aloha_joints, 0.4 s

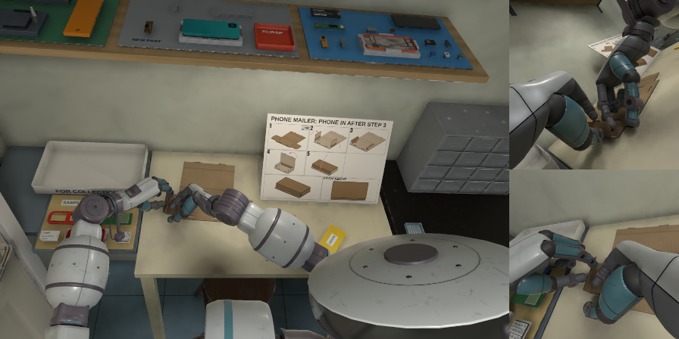R joints 61 3 -61 91 23 -60 85, 646 359 25, -15 71 -69, 98 4 -17, 19, tips 21 30 153, 23 85 154, 9 54 93. L joints 24 42 6 95 104 -54 -65, 685 389 42, 42 -44 -80, -54 59 -60, 9, tips 22 -37 153, 24 -78 155, 9 -54 93. Torso joints 489. Base. Camera -101 236 1122, 65 -10 -75, -2 -99 11
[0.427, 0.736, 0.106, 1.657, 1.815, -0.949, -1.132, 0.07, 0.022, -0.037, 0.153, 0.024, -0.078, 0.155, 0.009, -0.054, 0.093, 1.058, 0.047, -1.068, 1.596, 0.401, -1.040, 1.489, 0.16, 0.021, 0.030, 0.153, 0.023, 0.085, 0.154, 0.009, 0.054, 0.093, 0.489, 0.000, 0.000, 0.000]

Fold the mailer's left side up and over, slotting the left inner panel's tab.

[0.427, 0.736, 0.100, 1.680, 1.804, -0.936, -1.101, 0.00, 0.029, -0.042, 0.152, 0.023, -0.078, 0.155, 0.009, -0.054, 0.093, 1.059, 0.043, -1.071, 1.581, 0.413, -1.042, 1.485, 0.19, 0.022, 0.030, 0.153, 0.020, 0.093, 0.155, 0.009, 0.054, 0.093, 0.489, 0.000, 0.000, 0.000]
